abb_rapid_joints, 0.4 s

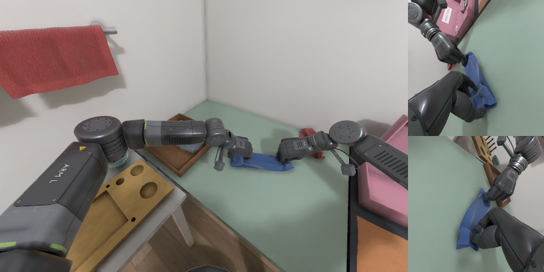R joints 80 50 -68 83 106 -65 -76, 582 -216 800, 30 3 -95, -9 100 0, 0, tips 13 38 125, 17 50 125, 7 45 63, -10 43 56, -22 42 51. L joints 98 23 -98 91 77 -40 -18, 568 -40 799, 37 3 -93, -9 100 0, 29, tips 15 -16 124, 15 -78 125, 6 -43 74, -10 -40 66, -21 -40 59. Torso joints 175. Base. Head 12 32. Camera 171 17 1263, 73 17 -66, 20 -98 -4
T_ROB_R: MoveAbsJ [80.0,49.7,-68.5,83.3,105.6,-65.2,-76.2], vmax, fine, tool0;
T_ROB_R: g_MoveTo 0.0;
T_ROB_R: Set_thumb [13.5,37.7,124.9];
T_ROB_R: Set_index [17.0,50.0,125.2];
T_ROB_R: Set_middle [6.6,44.9,62.5];
T_ROB_R: Set_ring [-9.8,43.3,55.8];
T_ROB_R: Set_little [-21.7,41.5,50.9];
T_ROB_L: MoveAbsJ [98.5,22.6,-98.2,91.0,77.5,-39.8,-17.7], vmax, fine, tool0;
T_ROB_L: g_MoveTo 29.5;
T_ROB_L: Set_thumb [14.9,-15.9,124.4];
T_ROB_L: Set_index [15.1,-77.8,125.3];
T_ROB_L: Set_middle [5.8,-43.0,73.9];
T_ROB_L: Set_ring [-10.0,-40.2,65.8];
T_ROB_L: Set_little [-21.0,-39.6,59.3];
Set_torso [174.9];
Set_base [0.0,0.0,0.0];
Set_head [11.6,31.5];

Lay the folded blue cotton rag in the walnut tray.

T_ROB_R: Set_thumb [17.9,65.7,112.8];
T_ROB_R: Set_index [22.2,23.1,110.9];
T_ROB_R: Set_middle [6.6,44.2,63.1];
T_ROB_R: Set_ring [-9.9,43.5,55.5];
T_ROB_R: Set_little [-21.0,40.7,51.6];
T_ROB_L: MoveAbsJ [98.4,23.0,-98.2,91.2,77.6,-39.8,-17.9], vmax, fine, tool0;
T_ROB_L: g_MoveTo 29.8;
T_ROB_L: Set_thumb [15.1,-15.3,124.4];
T_ROB_L: Set_index [15.1,-77.5,125.2];
T_ROB_L: Set_middle [5.8,-43.1,74.1];
T_ROB_L: Set_ring [-10.0,-40.2,65.4];
T_ROB_L: Set_little [-21.0,-38.6,59.3];
Set_base [0.1,0.1,0.0];
